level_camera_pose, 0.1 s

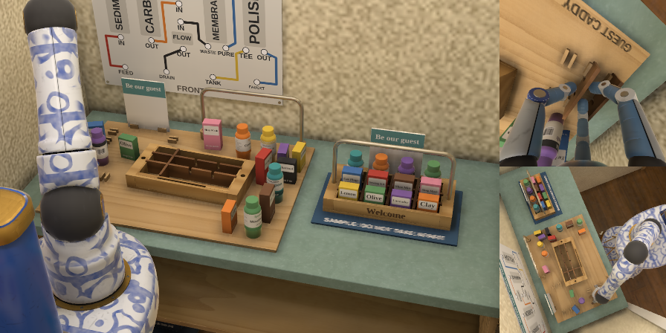R -446 1047 1435, 0 100 0, -96 0 27, 24, tips 0 -20 147, 17 10 147, -17 10 147. Base. Camera 1091, -2 58 81, 100 3 0
R389762609500600500404500527024t500500500i500500500m500500500 B500500500

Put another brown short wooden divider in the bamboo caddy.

R389762609500600500404500527013t500506500i496498500m505497500
